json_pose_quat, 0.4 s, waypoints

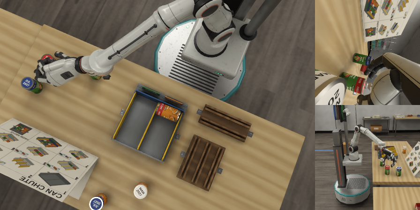R 517 -585 108, -29 -81 -50, 94 -34 1, 67, tips 21 22 177, 34 110 178, 9 110 178, -14 57 93, -30 55 84. Base. Camera 669 -35 1220, -15 -6 -99, -40 92 1
{"arm": {"position": [0.517, -0.585, 0.108], "rotation": [0.290, 0.711, 0.496, -0.406], "gripper": 0.067, "thumb": [0.021, 0.022, 0.177], "index": [0.034, 0.110, 0.178], "middle": [0.009, 0.110, 0.178], "ring": [-0.014, 0.057, 0.093], "little": [-0.030, 0.055, 0.084]}, "base": [0.000, 0.000, 0.000]}

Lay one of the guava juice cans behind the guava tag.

{"arm": {"position": [0.512, -0.599, 0.058], "rotation": [0.290, 0.710, 0.496, -0.406], "gripper": 0.053, "thumb": [0.021, 0.029, 0.177], "index": [0.034, 0.100, 0.178], "middle": [0.009, 0.102, 0.178], "ring": [-0.014, 0.058, 0.093]}}
